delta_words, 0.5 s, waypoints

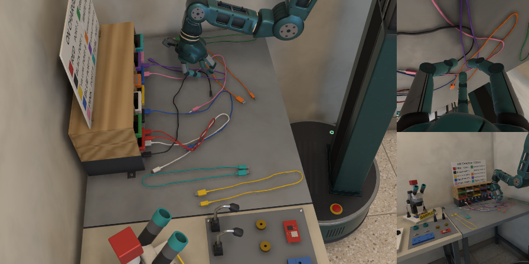R -47 998 1054, 26 95 17, 80 -31 51, 24, tips 0 -21 153, 18 10 153, -18 10 152. Base. Camera 1058, -5 78 62, 100 6 0

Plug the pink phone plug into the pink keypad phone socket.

R right 0 tipaway 0 close 11t500506500i495497500m503498501 B500500500
